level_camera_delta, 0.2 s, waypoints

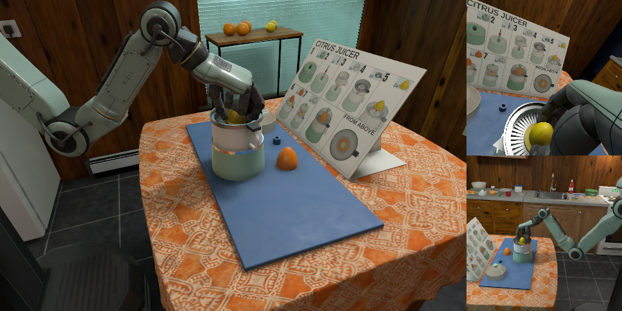R -5 291 638, 6 98 21, 99 -3 -13, 37, tips 20 28 148, 31 81 150, 8 87 149, -14 52 68. Camera 460, -2 54 84, 100 4 0

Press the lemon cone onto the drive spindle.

R499509500500500503485t502517497i499492498m500490498r500500500
